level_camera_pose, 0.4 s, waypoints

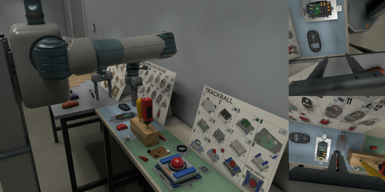R -70 543 1286, 1 100 -3, 47 -3 -88, 5. L -281 585 1511, 0 100 0, -87 0 -49, 76. Base. Camera 656, -1 36 93, 100 3 0
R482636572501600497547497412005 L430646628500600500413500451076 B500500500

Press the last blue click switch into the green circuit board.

R469645584500600500545500411000
